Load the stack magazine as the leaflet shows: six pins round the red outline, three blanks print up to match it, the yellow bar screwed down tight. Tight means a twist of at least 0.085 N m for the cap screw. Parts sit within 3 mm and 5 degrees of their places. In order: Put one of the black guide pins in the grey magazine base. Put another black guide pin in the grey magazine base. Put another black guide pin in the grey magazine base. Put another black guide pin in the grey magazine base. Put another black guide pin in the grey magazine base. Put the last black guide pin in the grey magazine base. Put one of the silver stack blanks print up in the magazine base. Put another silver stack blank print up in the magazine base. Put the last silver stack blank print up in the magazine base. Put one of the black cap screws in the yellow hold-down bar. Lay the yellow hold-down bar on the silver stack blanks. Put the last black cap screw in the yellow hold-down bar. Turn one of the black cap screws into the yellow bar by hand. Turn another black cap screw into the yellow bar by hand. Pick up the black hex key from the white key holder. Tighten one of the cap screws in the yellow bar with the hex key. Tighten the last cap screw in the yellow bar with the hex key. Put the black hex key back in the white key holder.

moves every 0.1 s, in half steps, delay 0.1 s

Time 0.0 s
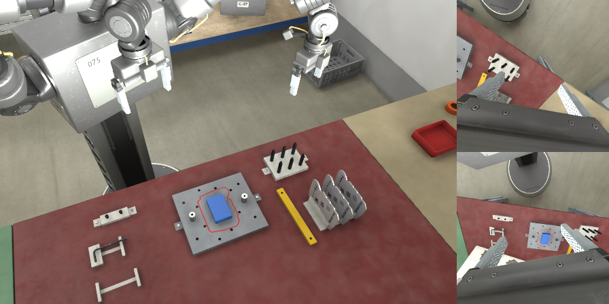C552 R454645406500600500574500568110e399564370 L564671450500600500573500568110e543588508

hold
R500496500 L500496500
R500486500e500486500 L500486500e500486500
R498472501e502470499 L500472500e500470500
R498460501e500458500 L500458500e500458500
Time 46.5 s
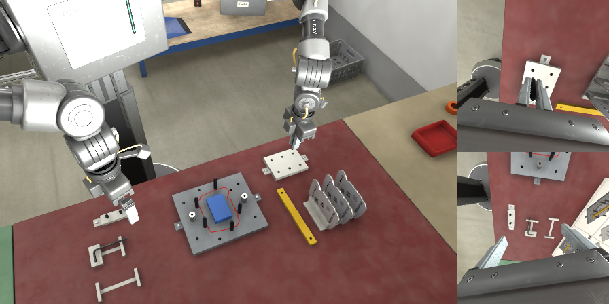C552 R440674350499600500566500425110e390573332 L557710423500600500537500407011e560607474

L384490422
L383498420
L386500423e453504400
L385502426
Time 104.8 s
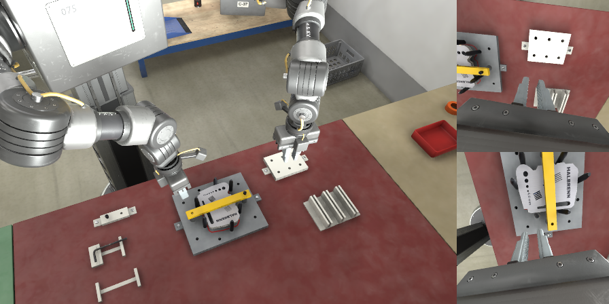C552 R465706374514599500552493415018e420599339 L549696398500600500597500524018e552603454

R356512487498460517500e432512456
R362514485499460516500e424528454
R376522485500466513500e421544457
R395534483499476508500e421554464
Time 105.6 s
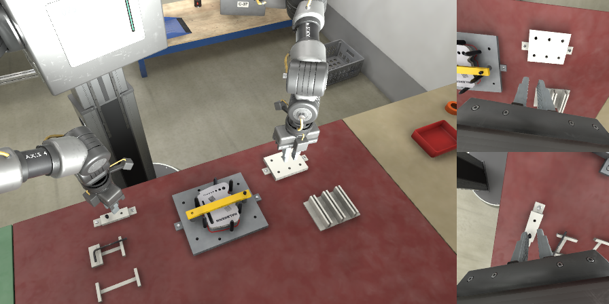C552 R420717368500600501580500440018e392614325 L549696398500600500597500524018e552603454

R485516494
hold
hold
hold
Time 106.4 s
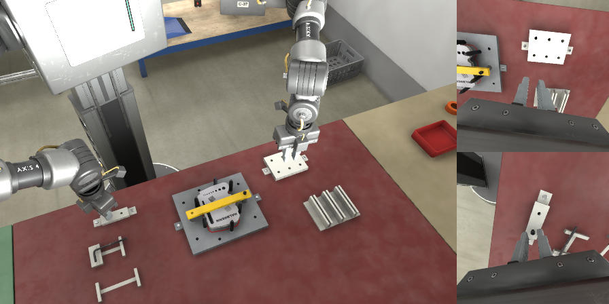C552 R416722367500600500580500440018e387618324 L549696398500600500597500524018e552603454

R503512500
R500508500
hold
hold
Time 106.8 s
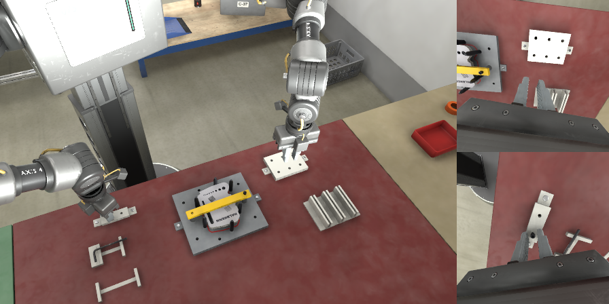C552 R416724367500600500580500440018e387621325 L549696398500600500597500524018e552603454

R500500500500500500482
hold
hold
hold
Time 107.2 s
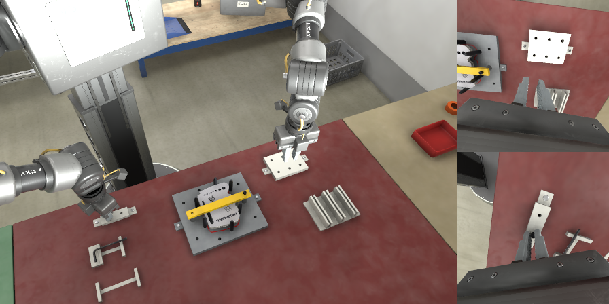C552 R416724367500600500580500440009e387621325 L549696398500600500597500524018e552603454

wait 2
R500482500 L487504492
R501462502 L470510483
R507432500 L442518469
R519410498500496500500 L417526455
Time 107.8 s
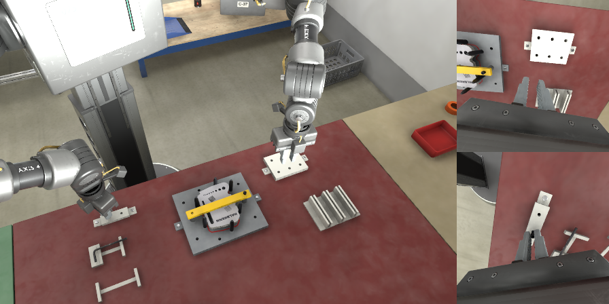C552 R417720367500600500580500440008e387618324 L546697396500600500597500524018e551604452

R555418497500480500500 L399532445
R589446496501460502500e568442521 L401534444500502500500e451528427
R620474493501450502500 L414534452e450522440
R634492493500446500500 L435532463e459524451
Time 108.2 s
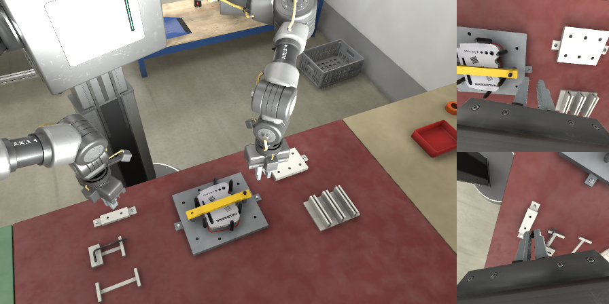C552 R430704366500600500590500456008e400602328 L524704384500600501597500523018e540611435

R636500496499446498500 L460534477e471526467
R634500495499446498500 L477536490e481522482
R631498495499446498500 L490532497e492522496
R624502495500450497500 L497526500e496522498
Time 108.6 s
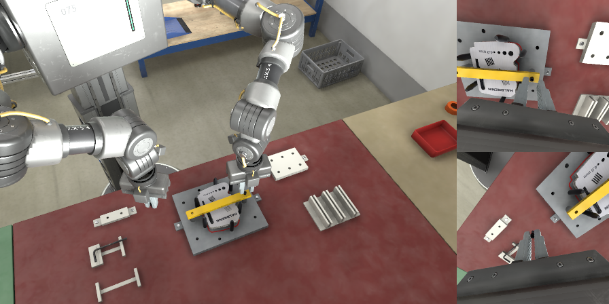C552 R456704365499600500599501490008e415601336 L517711380500600501597500523018e535615431

R601512495500460497500 Le500508503
R572522496499470498500 L500504500
R538528497499484498500
R509528498
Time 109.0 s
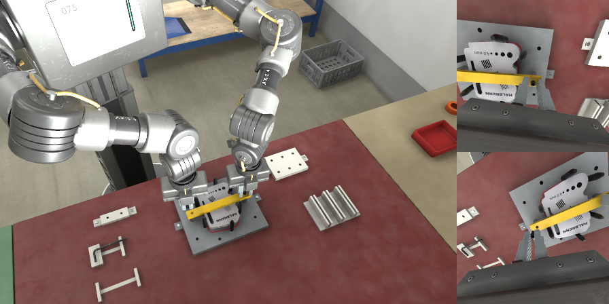C552 R479707364499600500598501522008e431604348 L516714380500600500597500523018e535617430

R499516498
R497506500
hold
hold
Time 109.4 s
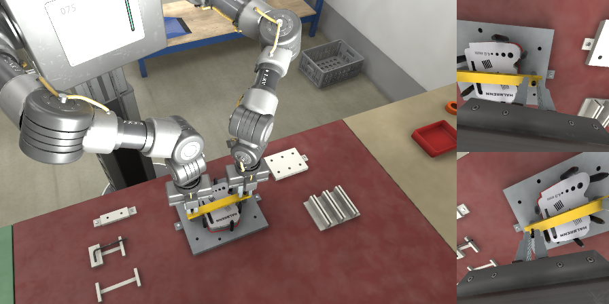C552 R479710364500600500597500523008e431606348 L516714380500600500597500523018e535617430

hold
L500500500
hold
R500500500
R500502500
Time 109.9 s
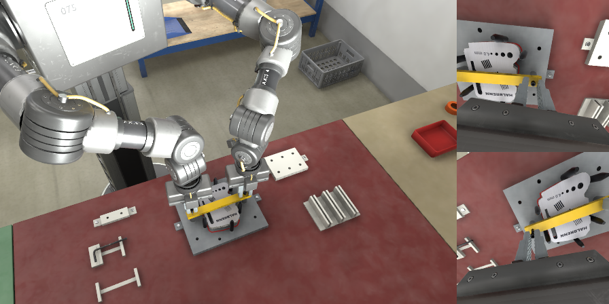C552 R479710364500600500597500522008e431606348 L516714380500600500597500523018e535617430

R500504503
R497506502
R498508501
R500510500
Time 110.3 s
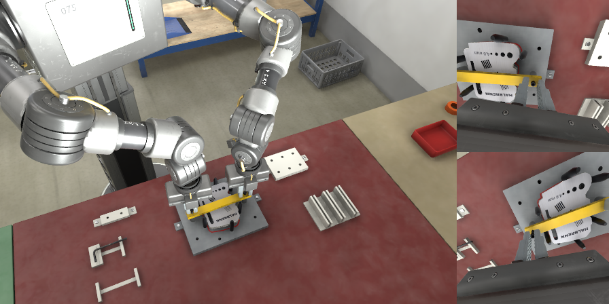C552 R479711364500600500597500522008e431606348 L516714380500600500597500523018e535617430

R498510501
R498510501
R500508500
R500506500
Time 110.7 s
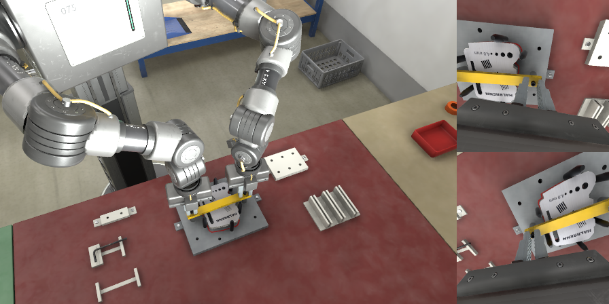C552 R479713364500600500597500523008e431608348 L516714380500600500597500523018e535617430

R500506500
hold
R500500500
hold
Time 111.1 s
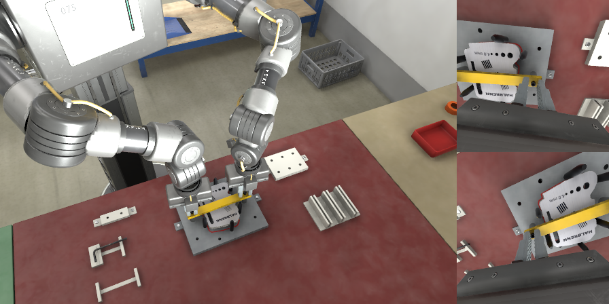C552 R479714364500600500597500523008e431609348 L516714380500600500597500523018e535617430

hold
hold
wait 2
L500500500500500500482
hold
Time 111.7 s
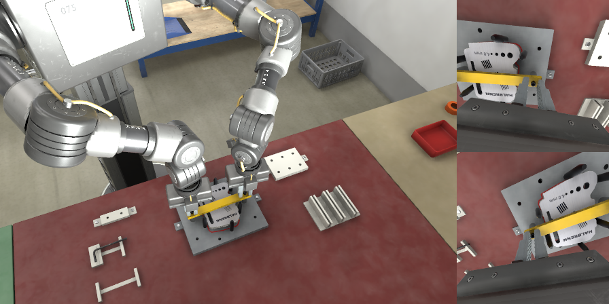C552 R479714364500600500597500522008e431609348 L516714380500600500597500523018e535617430

hold
hold
R500500500500504500500 L497500500500504500500
R500500500500540500500 L497500500500540500500
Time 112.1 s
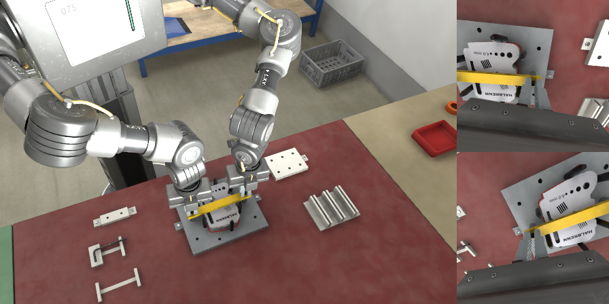C552 R479714364500600500598500521008e431609348 L516714380500600500598500522008e535617430

R500500500500580500500 L497500500500580500500
R500500500500602500500 L497500500500602500500
R500500500500606500500 L497500500500606500500e492470489
R500500500500606500500 L497500500500606500500
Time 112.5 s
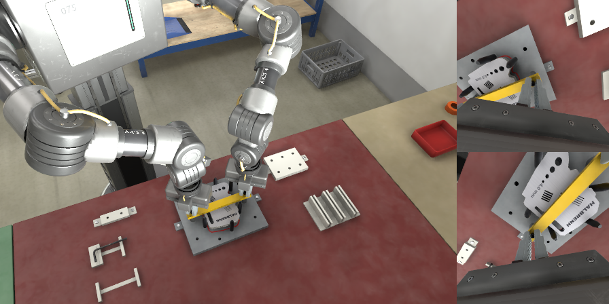C552 R479714364500600500590500456008e429614346 L516714380500600500590500457008e534613429

R500500500500606500500 L497500500501606502500
R500500500500606500500 L497500500501606502500
R500500500500606500500 L497500500500606500500
R500500500500606500500e496516498 L497500500500606500500e492488493
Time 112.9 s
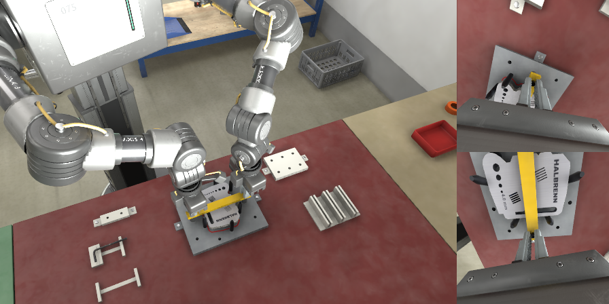C552 R479714364500600500541500409008e427618346 L516714380500600501542501409008e532609427

R500498500501606502500e500506500 L497500500500606500500e498498497
R500498500501606502500e500498500 L497500500500608500500
R500498500498604501500e497500500 L497498500498606501500e500500500
R500498500498606501500e501496502 L497498500500606500500e505504504
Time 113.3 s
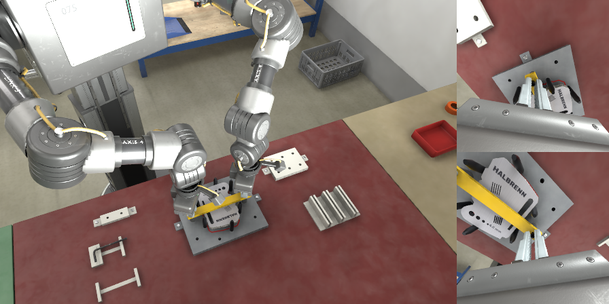C552 R479714364500600501465500406008e427621345 L516714380501600500465501406008e531606426

R500498500500606500500e500500500 L497498500501604502500e502502503
R500498500498608501500e497498500 L497498500501608502500e500504500
R500498500498608501500e501504502 L497498500500608500500e500504500
R500498500498608501500e501496502 L499498498498608501500
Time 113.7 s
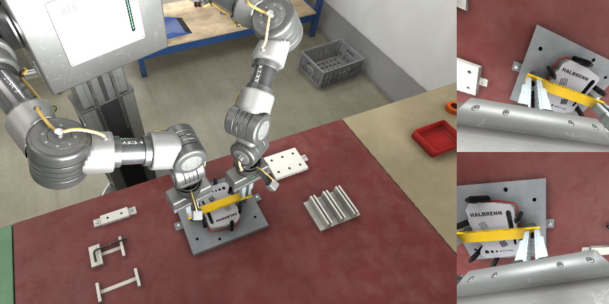C552 R479714364500600500409500458008e427621345 L516714380501600501409501458008e531607426

R500498500500606500500e503496500 L497498500500606503500e502496503
R500498500500606500500e502494499 L497498500500606500500e500504500
R500498500500606500500 L497498500500606500500e503502500
R500498500498606501500e501502502 L497498500501606502500e501506502
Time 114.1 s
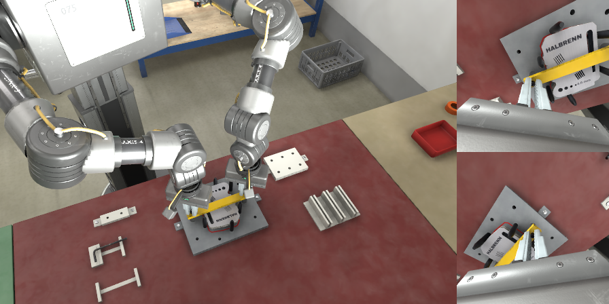C552 R479714364500600501410500544008e426621345 L517714380501600500410500544008e531607426

R500498500498606501500e501500502 L497498500501606502500
R500498500500608500500e503494500 L497498500500608503500e502496503
R500498500500606500500e503494500 L497498500498606501500e504500505
R500498500500606500500e500498500 L497498500500606500500e502498503
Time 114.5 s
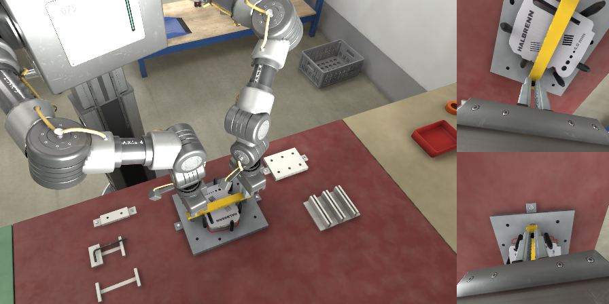C552 R479714364500600500458499591008e427621345 L517714380500600500458500591008e531607426

R500498500500602500500e499500498 L497498500500602500500
R500498500500568500500 L497498500501566502500
L497498500501526502500
hold
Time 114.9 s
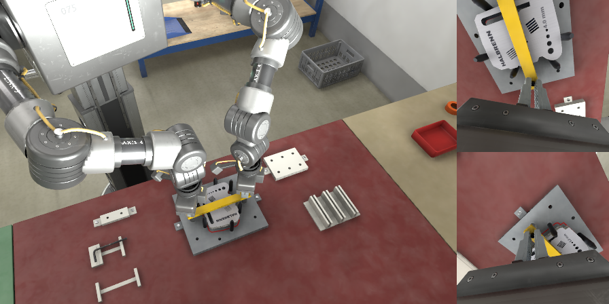C552 R479714364500600501516499599008e427621345 L517714380500600501516499599008e530605426

hold
R500498500499452498510 L497498500500452500510
R500498500499406498500 L497498500500404500500
R500500500500386500500e512468506 L497498500500384500500
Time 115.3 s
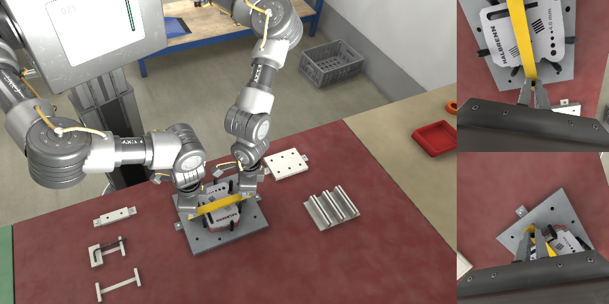C552 R479714364500600500493500600018e427620345 L516714380500600501494499600011e531606426

R498500501500386500500 L501500502500384500500
R498500501500384500500 L501500502500384500500
R498502501502384499500e513466508 L503500500499384498500
R500500500502384499500 L500500500499384498500
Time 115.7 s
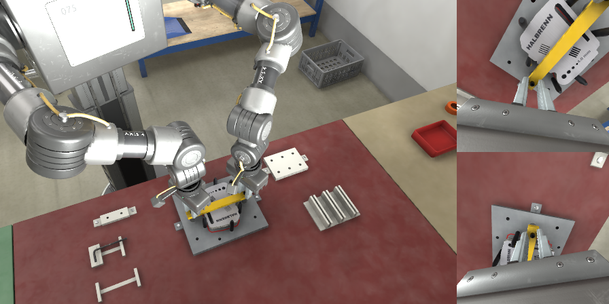C552 R479714364500600500421500562018e429614347 L516714380500600500421499561018e534612429

R500498500500384500500 L500500500500384500500
R498500501500384500500 L500500500500384500500
R500500500502384499500 L500500500500384500500
R500500500502384499500e506484505 L500500500500384500500
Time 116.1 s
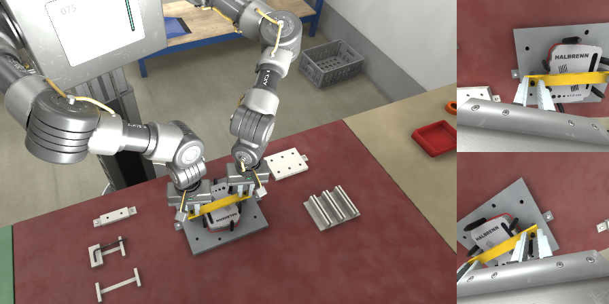C552 R478714364499600500402499481018e432607349 L516714380500600500402500480018e535618431

R500498500499386498500e500496500 L500500500500386500500e499506498
R498500501499384498500e499502498 L498500501500384500500
R498500501502384499500e498498501 L497498500500384500500e500496500
R500500500502386499500e499500498 L500500500500386500500
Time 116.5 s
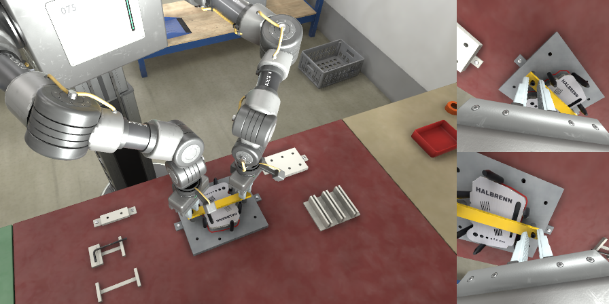C552 R479714364500600500450500413018e433606350 L516714380500600500451500413018e536622432

R500498500500386500500e497500500 L502498499500386500500e499500498
R500500500500384500500e501500502 L500500500500384500500e498498494
R500500500500384500500e500500500 L498500501500384500500e498498494
R500498500502386499500e500504497 L498498501500386500500e499496496
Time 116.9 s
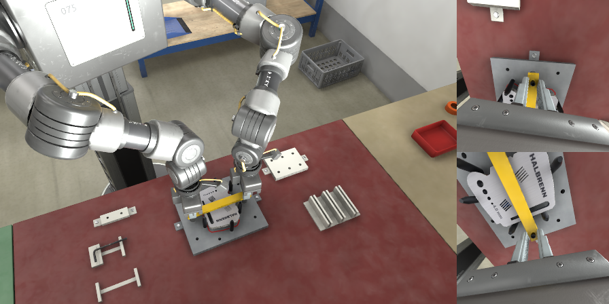C552 R479714364500600500532500405018e433606350 L516714380500600500532500405018e535622432

R498500501502384499500e499500498 L498500501500384500500e500502500
R498500501502384499500e501498502 L500500500500384500500e500500500
R500500500500384500500e497500500 L500500500500384500500e500504503
R500500500499384498500 L500500500500384500500e499498498
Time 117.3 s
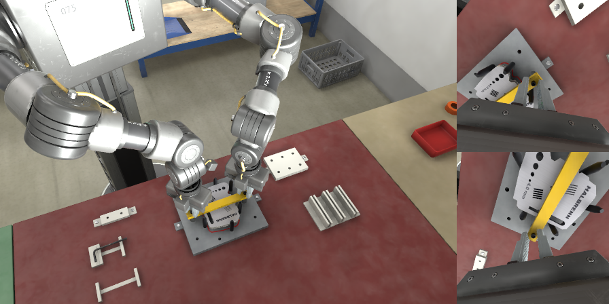C552 R479714364500600500592501461018e433605350 L516714380500600500592500462018e535621432

R500500500500400500482 L500500500500400500481
R500498500500480500500 L500498500500480500500
R500500500500566500500 L498500501500564500500
R500502500500606500500 L500500500500606500500e497472490
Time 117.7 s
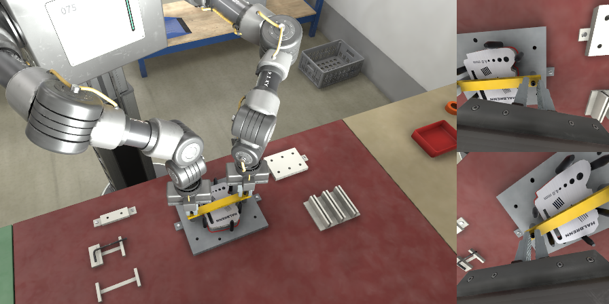C552 R479714364500600500599500489009e433605350 L516714380500600500599500490009e535621432

R500500500500616500500 L499500498500616500500
R500500500500618500500 L499500498500618500500
R500500500500618500500 L497500500500616500500
R500500500500616500500 L497500500500616500500e490468487
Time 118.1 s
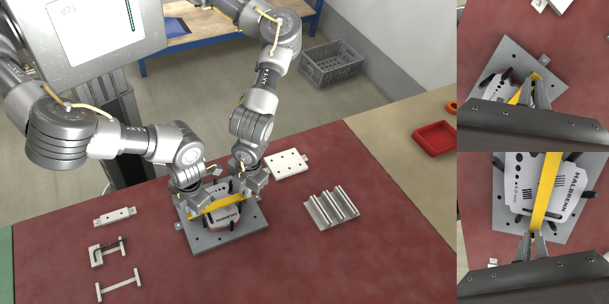C552 R479714364500600500566500425009e431610348 L517714380500600500566500425009e535616430

R498500501500616500500 L497500500500616500500
R498500501500614500500 L497500500500614500500
R498500501500616500500 L497500500500616500500
R498500501501614502500 L497498500500614500500
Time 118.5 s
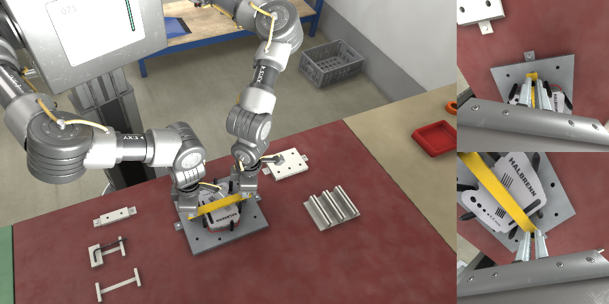C552 R479714364500600500476500403009e427619346 L517714380500600500476500403009e532609427

R498500501501614502500e497516500 L497498500500614500500e492484493
R498500501500614500500e497508500 L497498500500614500500e500494500
R498500501498614501500e501498502 L497498500500614500500e501502502
R498500501498616501500e501500502 L497498500500616500500e500500500
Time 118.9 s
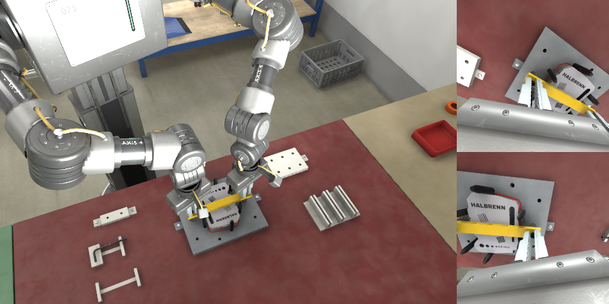C552 R479714364500600500417500444009e426621345 L517714380500600500417501444009e531607426

R498500501500616500500e504500502 L497498500501616502500e502498503
R498500501500616500500e501500502 L497498500501616502500e504500505
R498500501501614502500e501504502 L497498500500614500500
R498500501501616502500e500498500 L497498500498614501500e501496502
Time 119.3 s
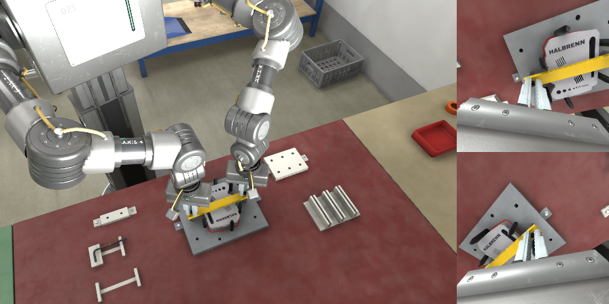C552 R479714364500600500403500526009e427621345 L516714380500600501403500526009e531607426

R498500501500616500500e500500500 L497498500501614502500e505506504
R500500500498614501500e501498502 L497498500501616502500e501504502
R500500500500614500500 L497498500500614500500e499496498
R500500500500616500500e500502500 L497498500498614501500
